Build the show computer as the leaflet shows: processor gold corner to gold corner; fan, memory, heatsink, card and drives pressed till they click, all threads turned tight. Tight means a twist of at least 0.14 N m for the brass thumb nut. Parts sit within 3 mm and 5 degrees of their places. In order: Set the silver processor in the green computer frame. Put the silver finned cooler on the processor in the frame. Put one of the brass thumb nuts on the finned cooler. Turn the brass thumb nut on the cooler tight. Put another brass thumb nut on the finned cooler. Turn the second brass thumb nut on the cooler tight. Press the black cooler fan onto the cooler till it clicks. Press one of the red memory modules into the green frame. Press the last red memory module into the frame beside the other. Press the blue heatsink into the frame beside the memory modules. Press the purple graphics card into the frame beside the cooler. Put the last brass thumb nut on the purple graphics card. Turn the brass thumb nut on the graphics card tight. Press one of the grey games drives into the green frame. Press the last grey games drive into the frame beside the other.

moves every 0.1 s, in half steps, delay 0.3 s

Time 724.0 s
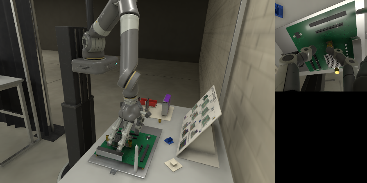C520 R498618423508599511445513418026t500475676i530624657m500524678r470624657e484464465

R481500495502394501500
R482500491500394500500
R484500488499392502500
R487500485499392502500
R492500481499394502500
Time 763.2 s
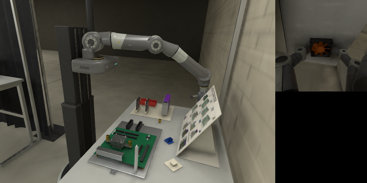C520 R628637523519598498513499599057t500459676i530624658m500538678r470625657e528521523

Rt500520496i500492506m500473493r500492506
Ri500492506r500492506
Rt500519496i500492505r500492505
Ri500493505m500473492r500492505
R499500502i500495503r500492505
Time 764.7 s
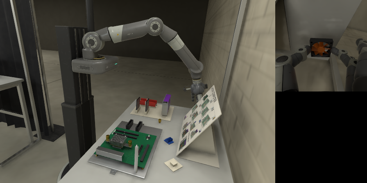C520 R616623531527596500513497599054t500460675i530600674m500537678r470594676e524491525

R415448502503502480500
R401444494503502480500
R389442480503504482500
R383446465502504491500
R384450451497506500500
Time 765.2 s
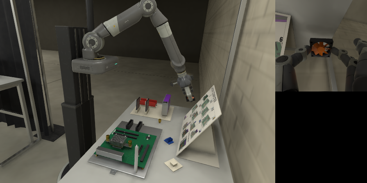C520 R596609534545589502513491599054t500460675i530594676m500537678r470594676e511465530

R390458440495508509500
R395464434497508518500
R399470422496508525500
R402476417496506528500
R411482416495506529500
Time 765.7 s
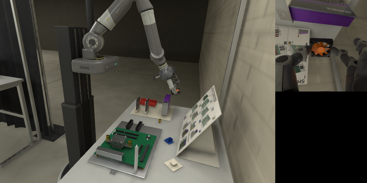C520 R565594524551586500517490598054t500460675i530594676m500537678r470594676e491444529

R416486415497506530500
R422492414499506527500e461486442
R424496411500506526500e467492452
R426500410500506523500e471498450
R423502400500506520500e472500448
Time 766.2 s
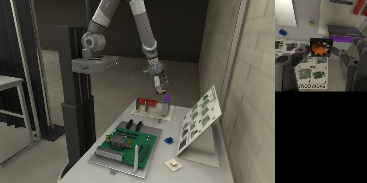C520 R538588503530595495524498597054t500460675i530594676m500537678r470594676e474434513

R421508393501506516500e474502445
R420514390501506511500e476506443
R422518392499504504500
R425522397497502498500
R432526402496502495500
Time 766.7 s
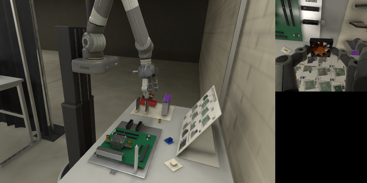C520 R516589477512599494530502595054t500460675i530594676m500537678r470594676e465433499

R438530407496502495500
R443534410498502493500e465526430
R445544414501500493500e460536421
R446552413502500494500
R452558422502500494500
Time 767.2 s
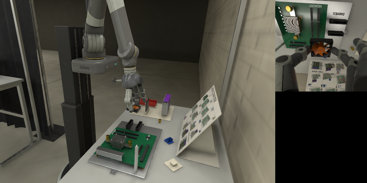C520 R496595449513599493532503595054t500460675i530594676m500537678r470594676e455437480

R462560435502500497500
R474554455
R485544473500500500500
R494528488
hold
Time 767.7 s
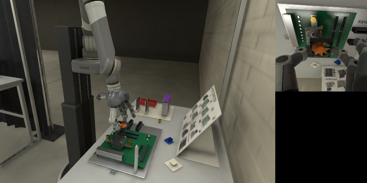C520 R483610427518598496532498595054t500460675i530594676m500537678r470594676e442451457

R499500502
hold
R500500500
hold
hold
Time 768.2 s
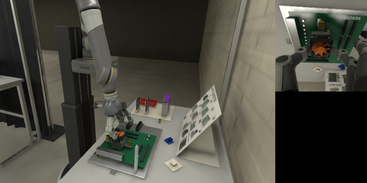C520 R481617424519598496532498595054t500460675i530594676m500537678r470594676e441457452

R500500500
R501504496
R499506494
R500508497
R500510500
R500510500
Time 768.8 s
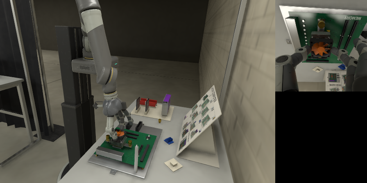C520 R481617423519598495532498595054t500460675i530594676m500537678r470594676e442457451

R500508500
R500508500
R500510500
R500510500
R500510500
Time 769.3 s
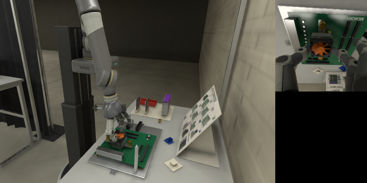C520 R481620423518598496532498595054t500460675i530594676m500537678r470594676e442459450

R500516500
R500518500
R500522500
R500522500
R501500498500500500500
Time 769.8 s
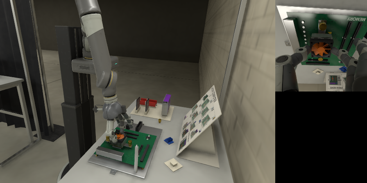C520 R481621423519598495532499595054t500461675i530594676m500537677r470594676e442460449

R500500500
hold
hold
hold
hold
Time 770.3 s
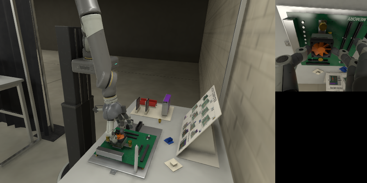C520 R481621423519598495532499595054t500461675i530594676m500538677r470594676e442461449

R500500500
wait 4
R500500500
hold
hold
hold
Rt500511498m500483497
Rt500502500m500497500
Rt500499500m500501500
Rt500498500m500502500
Rt500497500m500503500
Rt500493500i500506498m500505500r500506498
Ri500518491m500505500r500518491
Ri500520489r500520489
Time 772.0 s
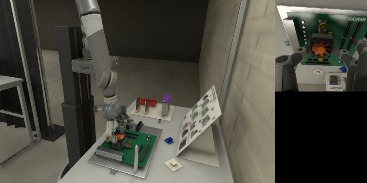C520 R481621423519598495532499595059t500459676i530594676m500541677r470594676e442460449

Ri500518488m500501501r500518488
Ri500514490r500514490
Ri500510492r500510492
hold
hold
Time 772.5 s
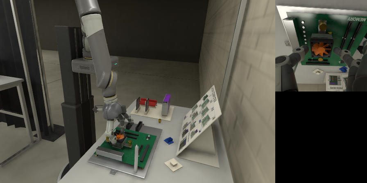C520 R481621423519598495532499595070t500453676i530616664m500546678r470616664e442460449

R500482500t500493500i500502499m500507500
R502464504t500485500m500515500r500501499
R511456516496496502500t500478500m500522500
R521458529489490504500t500476500m500526499
R531466539486486505500t500472500m500527499
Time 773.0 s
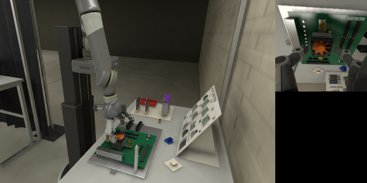C520 R481618423519598495532499595076t500450676i530625657m500549678r470624658e442459450

R535474547486484505500t500481500m500519499
R535480547486482505500
R538480555488478506500t500494499m500503500
R546480568492474507500t500495499
R552480580494470508500t500497500
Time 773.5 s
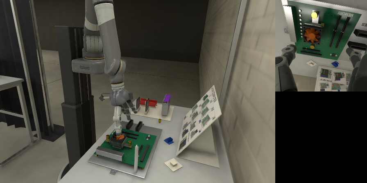C520 R488609432517598487520510597146t500416676i530624658m500585678r470625657e453448463

R554482590498466509500
R555484598503462510500
R553486604505460509500
R548488608505460509500
R545490608505460509500
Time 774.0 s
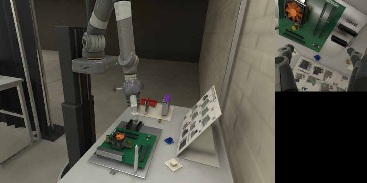C520 R501604453514598486491516598152t500411676i530624658m500587678r470625657e470442482

R541494610507460508500
R537498612505460506500
R533500614504460505500
R528502618502460504500
R523504617499460504500
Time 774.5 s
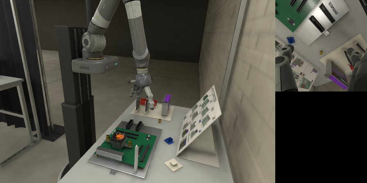C520 R514601484510599495453509588152t500411676i530624658m500587678r470625657e476439497

R518508610496464505500
R515510602494468505500e528510572
R510516601488468509500e531516572
R509520603483468512500e536526571
R508526605479468514500e544538577
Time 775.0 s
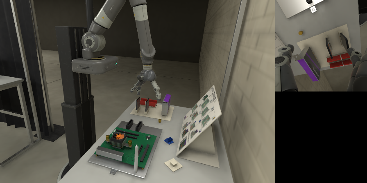C520 R521602515506600496424507565152t500411676i530624658m500587678r470625657e484439514

R506536603475470519500
R503544591476476522500
R501550571480482520500
R500550546486488515500
R499544524492494507500
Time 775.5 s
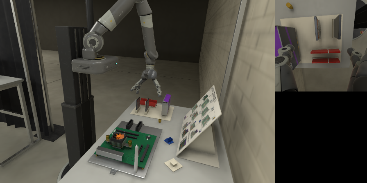C520 R523610543495597478408504538152t500411676i530624658m500587678r470625657e496448536

R500530510498496503500
R499514502
hold
hold
R500498500
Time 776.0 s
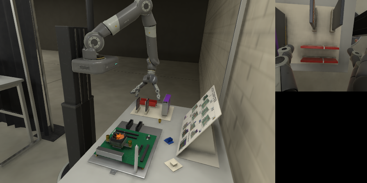C520 R523621552488594468405498530152t500411676i530624658m500587678r470625657e506463548

hold
hold
R500514500t500502500m500496501
R500530500t500510503i500499501m500485504r500496504
R501540498t500503501i500501499m500495502r500499500
R501544498500502500500t500510502i500498501m500485503r500496504
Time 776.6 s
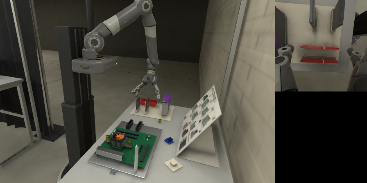C520 R523621552488594468405498530152t500411676i530624658m500586678r470625657e506463548

R498536499t500499499i500501499m500501499r500501499
R499524502t500506501i500499501m500490501r500500499
R499512502t500495497i500503497m500512496r500504496
Rt500495498i500505496m500510497
Rm500511497
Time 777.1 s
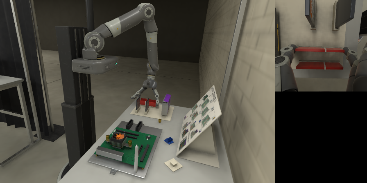C520 R523631551487594468405498531133t500418678i530620661m500575681r470622660e511472551

Rt500498499m500503499
Rt500507500m500496500
Rt500514500m500487500
Rm500488500
Rt500502501i500502498m500497501
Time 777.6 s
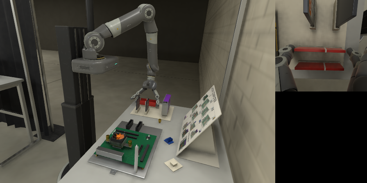C520 R523632551488594468405498531145t500415676i530622659m500584678r470624657e512473552

Rt500508503i500499500m500483504r500495504
Rt500520504i500496503m500465504r500493506
Rt500528503i500493506m500457501r500492506
Ri500494505r500492506
Rt500530501i500495503m500457498r500492506
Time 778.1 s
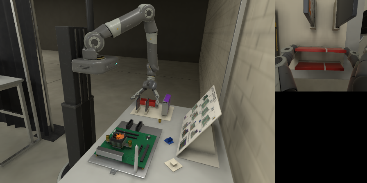C520 R523632552488594468405498531128t500422677i530620661m500574679r470622659e511473552

Ri500496503r500492505
Ri500497502m500456499r500492505
R500496500r500492505
R500478500t500529502r500492505
R500456497r500492504
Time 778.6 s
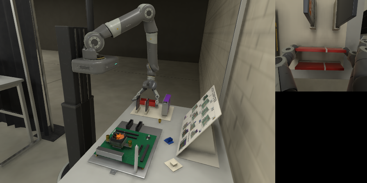C520 R523632551488594468405498531126t500424677i530608671m500573679r470610668e511473552

R498426493502500497500i500499501r500492504
R497404485505500496500i500498501r500493503
R492398461512500491500i500499500
R488406440519498489500
R485428428520498490500e424420421
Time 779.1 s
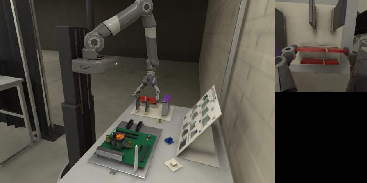C520 R523620551489595470405499531126t500424676i530608670m500573679r470598674e507464548

R485454425519500492500e437444434
R487468429519500492500
R487476429515500494500
R485486428512500497500
R485494431511500499500
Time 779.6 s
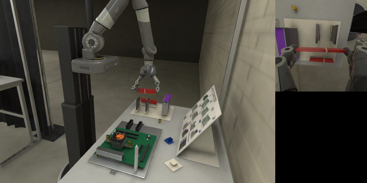C520 R519600534499599486405504530126t500424676i530601674m500573679r470595676e488441529

R484498432510502500500
R480502418509502502500
R473508398506500502500
R468514387504500501500
R465522382
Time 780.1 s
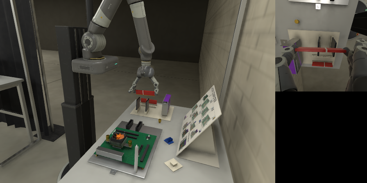C520 R515597515502600497405503531126t500424676i530601674m500573679r470595676e478436510

R461528381497502498500
R458534381490502497500
R460532398486500499500e518518483
R471526427484500501500e532516504
R478522443485502503500e551514532
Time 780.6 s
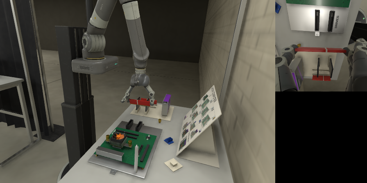C520 R505603483502600499405503531126t500424676i530601674m500573679r470595676e472440488

R479520448485502503500
R482520448484502505500
R482522448482502507500
R480522447482500507500
R482522448481500508500
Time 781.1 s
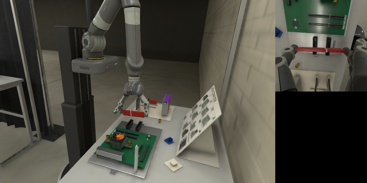C520 R497611464501599487405505531126t500424676i530601674m500573679r470595676e482445489

R482526445481502511500
R478532443483502512500
R483530454487502510500
R489524471492500507500
R497514488495500504500
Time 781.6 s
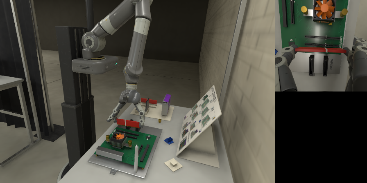C520 R490618449492596473405501531126t500424676i530601674m500573679r470595676e503459503

hold
hold
hold
hold
R500500500t500535502i500507496m500449497
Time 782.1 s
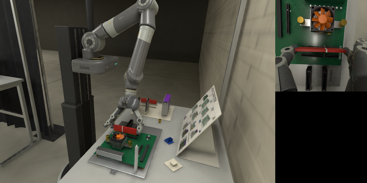C520 R488623443488594468405498532126t500424676i530601674m500573679r470595676e512470506

R500502500t500536501m500447496
R500506500500502500500m500446496
R500508500
R500510500
R500510500
R500510500
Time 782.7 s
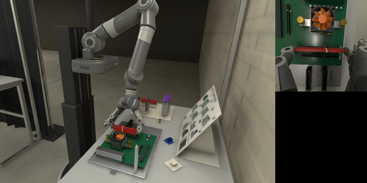C520 R488624443488594468405498532126t500424676i530606672m500573679r470595676e512470506

R500510500
R500510500
R500512500
R500514500
R500518500
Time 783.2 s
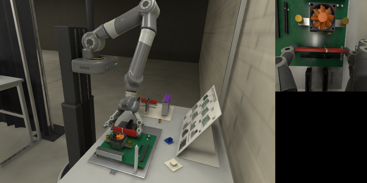C520 R488626443487594468405498533126t500424676i530607671m500573679r470595676e515474507

R500520500
R500520500
R500516500
hold
hold
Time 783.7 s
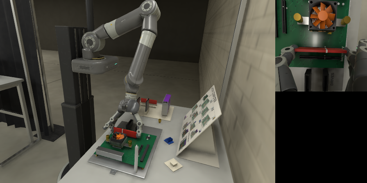C520 R488629443487594468405498533126t500424676i530607671m500573679r470595676e516477507

hold
R500504500t500522502m500467501
R500498500t500504501i500501500m500494501
Rt500499500m500501500
R498500499t500497500m500502500
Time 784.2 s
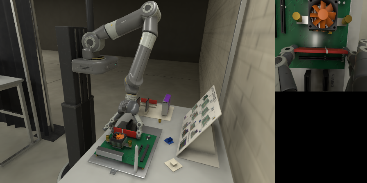C520 R488630443487594468405498533126t500424676i530607671m500573679r470595676e517478508

Rt500497501i500500501m500502501
Rt500494501i500503499m500506501r500505498
Rt500494500i500510493m500506500r500515492
Ri500513490r500517491
R500496500t500495499i500510492m500505499r500516490
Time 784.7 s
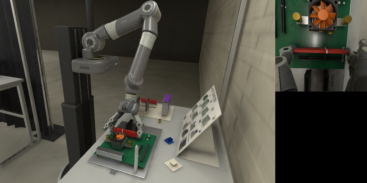C520 R488629443487594468405498533134t500420677i530607671m500577679r470595676e517478507

R500478500i500506495r500513491
R500456503r500512491
R505438514502500497500
R510432526508500493500i500505496r500505496
R517444541512498491500i500505496
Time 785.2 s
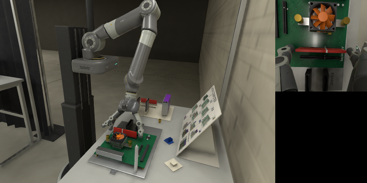C520 R488626443487594468405498532150t500412676i530618663m500585678r470617663e515475507

R525460552516498489500
R529470560517498488500r500501499
R528476559517500491500i500502498
R525482560518500493500
R524486557518500493500
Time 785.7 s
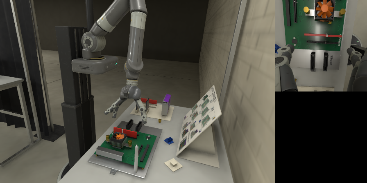C520 R493611453495597477405503532151t500412676i530623659m500586678r470624658e495451499

R525488560519498495500
R533488581520498497500
R544488607520500497500e484496488
R547490625516500499500e514498521
R547494632e536500545
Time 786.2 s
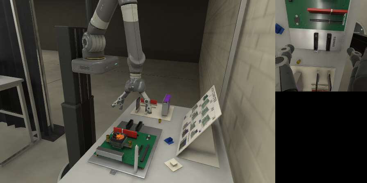C520 R500606470501600491405504531151t500411676i530623659m500586678r470625657e475442486

R544500630e541504552
R539502626e542506560
R535504625502498497500e543506569
R534508630501498493500e545510570
R531514630498498493500e548518565
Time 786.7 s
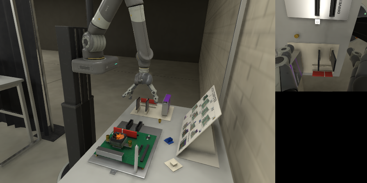C520 R513604504501600499405501532151t500411676i530623659m500586678r470625657e479442494

R528518628494500495500e551528568
R526524624490500500500e555538573
R526530624487500507500e562552573
R521538607487500513500e564564565
R516544583489500514500e560568554
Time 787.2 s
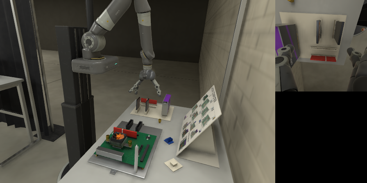C520 R522608539505600495405506531151t500411676i530623659m500586678r470625657e493446513

R510542556491500511500
R505538529495500506500
R501526511
hold
hold
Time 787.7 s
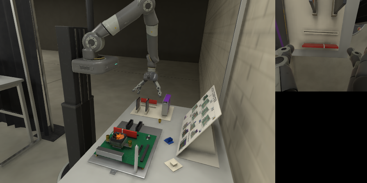C520 R526619562494599484405499531151t500411676i530623659m500586678r470625657e509463530

hold
hold
R500516500t500501500i500502498m500499500
R500530500t500506502i500501499m500491502r500498502
R501540498499500502500t500503500i500502498m500498500r500501500
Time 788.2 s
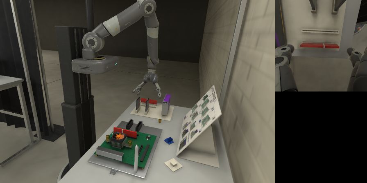C520 R526621563493599484405499531151t500411676i530623659m500586678r470625657e511466532

R503542500t500507502i500501499m500490503r500498502
R500536500t500499499i500503497m500502499r500500499
R500524500i500504496
R500510500m500505498r500503497
Rr500503497
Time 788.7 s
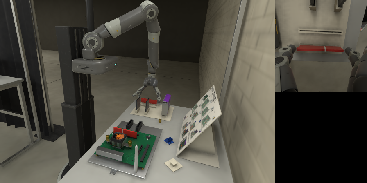C520 R527630563492598483405498531139t500417677i530621660m500579680r470623658e515472534

R498500499i500503497r500503497
Rr500503497
Rt500506500m500496500r500505495
Rt500513500m500488500
hold
Rt500509500m500496500
Rt500500502m500493502r500505496
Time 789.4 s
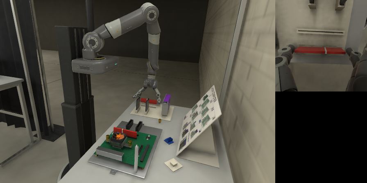C520 R527632563493598484405498531143t500415676i530621661m500582678r470619662e516475535

R499500502t500511504i500501499m500475503r500502498
Rt500523504i500497503m500458501r500498502
Rt500528503i500493505m500456499r500493505
Rt500531502i500493506m500455498r500493505
Ri500492505r500493505
